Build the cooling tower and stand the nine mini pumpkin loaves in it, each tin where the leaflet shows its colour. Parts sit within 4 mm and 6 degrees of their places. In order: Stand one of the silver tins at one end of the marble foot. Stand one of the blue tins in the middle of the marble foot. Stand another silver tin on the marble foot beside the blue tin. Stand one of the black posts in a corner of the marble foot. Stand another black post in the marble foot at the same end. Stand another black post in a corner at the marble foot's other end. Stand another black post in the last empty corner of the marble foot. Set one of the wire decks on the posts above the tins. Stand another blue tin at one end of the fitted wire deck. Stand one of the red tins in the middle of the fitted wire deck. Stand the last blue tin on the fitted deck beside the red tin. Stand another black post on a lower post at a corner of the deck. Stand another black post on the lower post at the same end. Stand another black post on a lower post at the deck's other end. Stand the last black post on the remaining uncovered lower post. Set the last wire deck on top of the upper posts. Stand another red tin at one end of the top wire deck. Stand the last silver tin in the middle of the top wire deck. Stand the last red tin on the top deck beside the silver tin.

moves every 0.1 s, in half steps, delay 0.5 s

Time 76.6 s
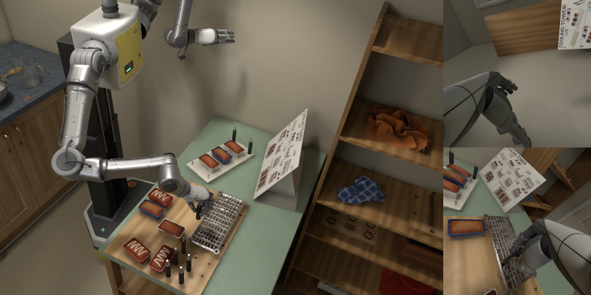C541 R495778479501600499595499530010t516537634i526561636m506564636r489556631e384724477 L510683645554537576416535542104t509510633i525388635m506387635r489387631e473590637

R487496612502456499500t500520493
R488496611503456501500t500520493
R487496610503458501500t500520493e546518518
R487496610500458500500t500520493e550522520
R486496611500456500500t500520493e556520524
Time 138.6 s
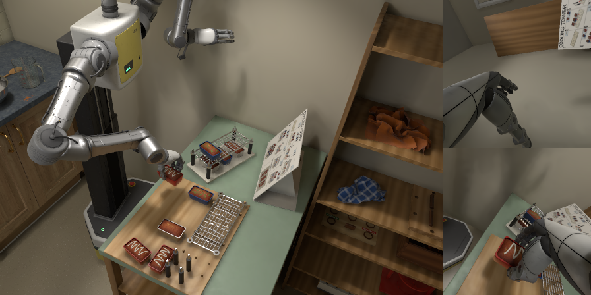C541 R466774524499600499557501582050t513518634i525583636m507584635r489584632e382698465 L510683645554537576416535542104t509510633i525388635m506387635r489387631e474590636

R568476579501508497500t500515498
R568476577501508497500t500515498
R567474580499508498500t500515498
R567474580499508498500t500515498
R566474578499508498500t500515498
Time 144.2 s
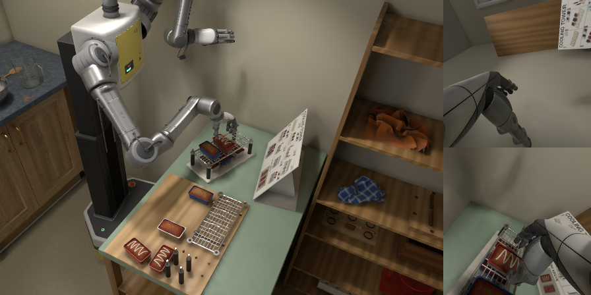C541 R518764579500600500573500569065t512511634i525591636m506591636r488592632e439729499 L510683645554537576416536542104t509510633i525388635m506387635r489387631e473590636

R463514404498486501500
R464514406498486501500
R464516406498486501500
R464520406501486502500
R466528409501486502500
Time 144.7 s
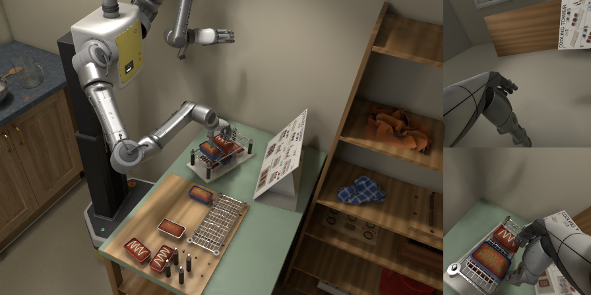C541 R509764557500600501564499577065t512510634i525591636m506591636r488592632e423720482 L510683644554537576416536542104t509510633i525388635m506387635r489387631e473590636

R470548421498488501500
R476564436498490501500
R484570459498492501500
R490566478
R493550492
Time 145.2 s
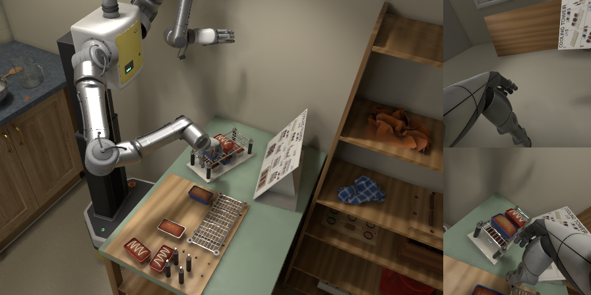C541 R501768533500600501554499584065t512510634i525591636m506591636r488592632e411710472 L510683645554537576416536542104t509510633i525388635m506387635r489387631e473590636

R496532500
R497516504
R499508503
hold
hold
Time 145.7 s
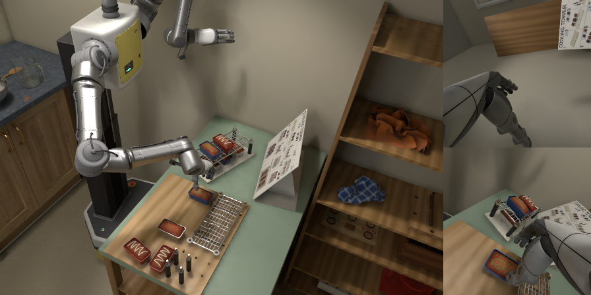C541 R495785517500600500547500588065t512510634i525591636m506591636r488592632e405711471 L510683644554537576416535542104t509510633i525388635m506387635r489387631e473590637

hold
hold
hold
R499496503
hold
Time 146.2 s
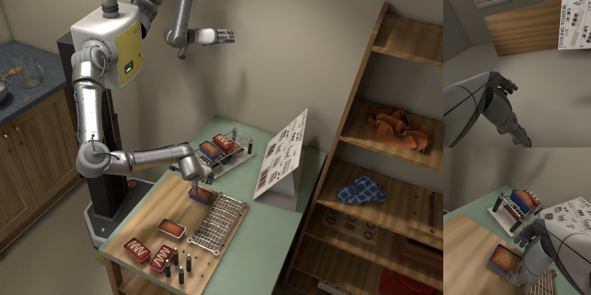C541 R495790517500600500547500588065t512510634i525591636m506591636r488592632e405714473 L510683645554537576416536542104t509510633i525388635m506387635r489387631e473590637

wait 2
R499508503500498500500
R499522503
R497536504
R496544502
R496538502
R496524502
R498510501499500498500
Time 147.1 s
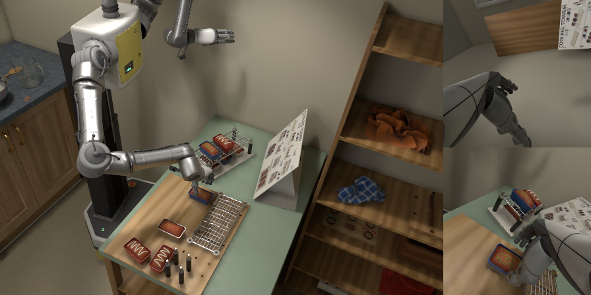C541 R495792517500600500546500589065t512510634i525591636m506591636r488592632e406715474 L510683645554537576416536542104t509510633i525388635m506387635r489387631e473590637

hold
hold
Rt500502500i499499500m500498500r500498500
Rt501506500i499495500m500495500r500495500
Rt501509501i500492500m500491500r500492500
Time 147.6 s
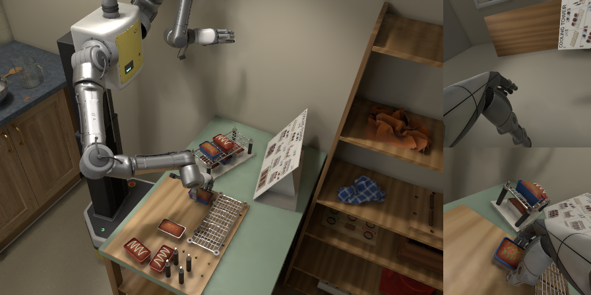C541 R495801517500600500546500589065t512510634i525591636m506591636r488592632e406719476 L510683645554537576416536542104t509510633i525388635m506387635r489387631e473590637

Rt501505501i500490500m500495500r500495500
Rt500499500i500495500m500495500r500495500
Rt500502499i500499499m500499499r500493500
Rt501510498i500498499m500498499
Rt501516498i500495499m500497499r500498499
Rt501516498i499494499r500497499
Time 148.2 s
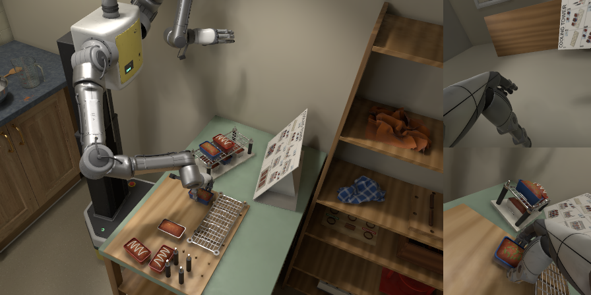C541 R495801517500600500546500589053t513516634i525585636m506585636r489586632e406720476 L510683645554537576416536542104t509510633i525388635m506387635r489387631e473590637

Rt501516498i499493499m500495499
Rt501515498i499492499r500497499
Rt501515498
Rt501515498
R499494503t501515498r500498500
R499484503t501515498
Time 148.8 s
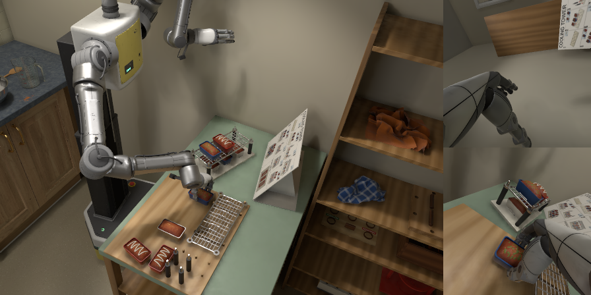C541 R495801517500600500546500589050t513517634i525583635m506583635r488583632e406720476 L510683644554537576416535542104t509510633i525388635m506387635r489387631e473590636

R499468503t501515498i500493499
R498440501t501515498
R497414504t501515498
R501398511t501515498
R507394521500502500500t501515498
R520408544501506502500t501515498
R531426569501508502500t501515498
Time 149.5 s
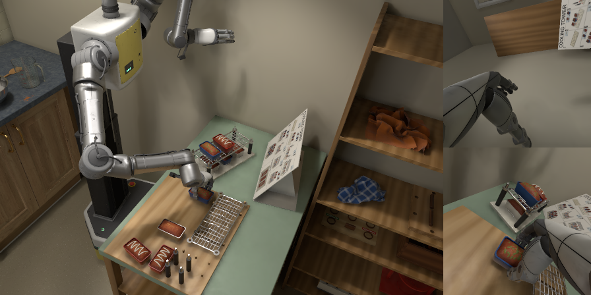C541 R495798517500600500546500589050t513517634i525582635m506583635r488583631e406718475 L510683644554537576416535542104t509510633i525388635m506387635r489387631e473590637

R542446589500510500500t501515498
R544464597500512500500t501515498
R546472600502512499500t501515498
R545474598502512499500t501515498
R543474599499512498500t501515498
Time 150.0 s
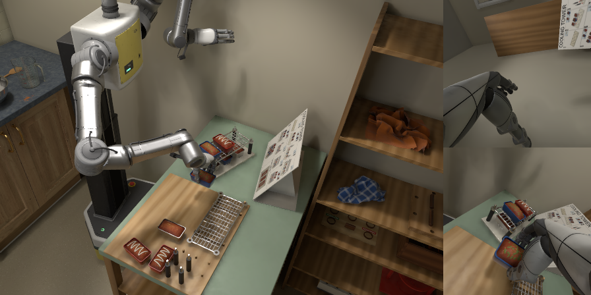C541 R497773521500600500548500588050t513517634i525582635m506583635r488583631e406708470 L510683644554537576416536542104t509510633i525388635m506387635r489387631e473590637

R543474599499512498500t501515498
R544472601501512497500t500515498
R545474603502512499500t500515498
R546474600500512500500t500515498
R546476600499512498500t500515498r501497499
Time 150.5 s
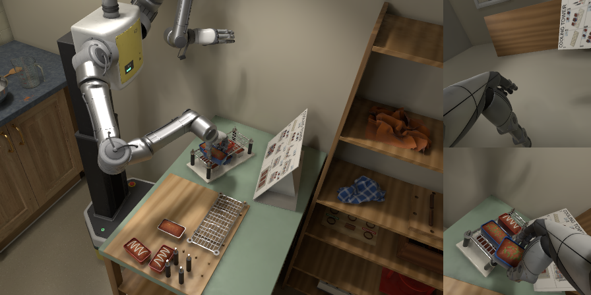C541 R510763546500600500557500582050t513517634i525582635m506583635r488583631e423714478 L510683645554537576416535542104t509510633i525388635m506387635r489387631e473590636

R545480598499512498500t500515498
R541490596501512497500t500515498
R533516576501508497500t500515498r500498500
R522542552499506498500t500515498
R511546528t500515498
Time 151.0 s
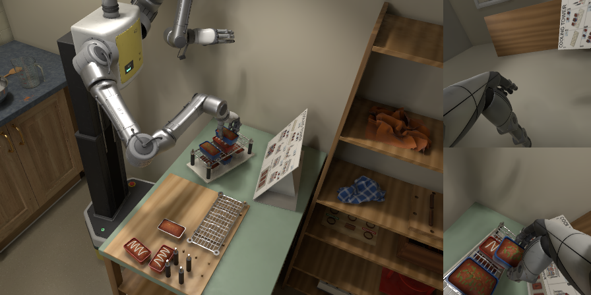C541 R523757573499600500566500575050t513517634i525582635m506583635r488583631e443720495 L510683645554537576416536542104t509510633i525388635m506387635r489387631e473590636

R502536508t500515498
R497522499t500515498
R497512499t500515498
Rt500515498
Rt501515498
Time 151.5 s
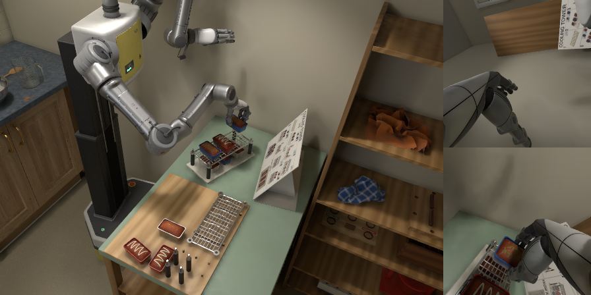C541 R534760596499600500573501568050t513517634i525582635m506583635r489583631e456725516 L510683645554537576416536542104t509510633i525388635m506387635r489387631e473590636

Rt501515498
Rt501515498
Rt501515498
Rt501515498
R496498500t501515498
